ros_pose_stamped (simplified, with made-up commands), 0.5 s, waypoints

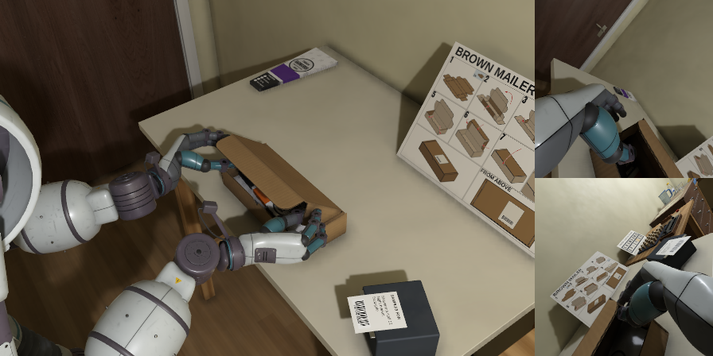R 572 -177 901, 92 32 -23, 33 -95 0, 0, tips 23 46 154, 31 67 155, 6 66 154. L 568 114 896, 89 -39 -24, -40 -92 1, 65, tips 21 -15 153, 30 -101 155, 6 -101 155. Base. Camera 49 -804 1762, 42 61 -67, 79 -61 -7
right_pose: {position: {x: 0.5724, y: -0.1771, z: 0.9012}, orientation: {x: -0.773, y: -0.129, z: -0.613, w: 0.103}}
right_gripper: {position: 0.0000}
right_thumb: {thumb_x: 0.0227, thumb_y: 0.0464, thumb_z: 0.1536}
right_index: {index_x: 0.0307, index_y: 0.0666, index_z: 0.1553}
right_middle: {middle_x: 0.0064, middle_y: 0.0664, middle_z: 0.1539}
left_pose: {position: {x: 0.5676, y: 0.1145, z: 0.8961}, orientation: {x: 0.771, y: -0.155, z: 0.604, w: 0.130}}
left_gripper: {position: 0.0653}
left_thumb: {thumb_x: 0.0211, thumb_y: -0.0151, thumb_z: 0.1534}
left_index: {index_x: 0.0300, index_y: -0.1006, index_z: 0.1548}
left_middle: {middle_x: 0.0061, middle_y: -0.1009, middle_z: 0.1550}
base: {forward: 0.0000, left: 0.0000, turn_left: 0.000}

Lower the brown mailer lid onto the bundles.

right_pose: {position: {x: 0.5736, y: -0.1775, z: 0.8972}, orientation: {x: -0.776, y: -0.132, z: -0.608, w: 0.106}}
right_thumb: {thumb_x: 0.0214, thumb_y: 0.0644, thumb_z: 0.1471}
right_index: {index_x: 0.0290, index_y: 0.0531, index_z: 0.1498}
right_middle: {middle_x: 0.0065, middle_y: 0.0643, middle_z: 0.1529}
left_pose: {position: {x: 0.5348, y: 0.1499, z: 0.9095}, orientation: {x: 0.760, y: -0.244, z: 0.574, w: 0.184}}
left_gripper: {position: 0.0654}
left_thumb: {thumb_x: 0.0213, thumb_y: -0.0146, thumb_z: 0.1534}
left_index: {index_x: 0.0299, index_y: -0.1009, index_z: 0.1548}
left_middle: {middle_x: 0.0062, middle_y: -0.1004, middle_z: 0.1549}
base: {forward: 0.0001, left: 0.0000, turn_left: 0.000}
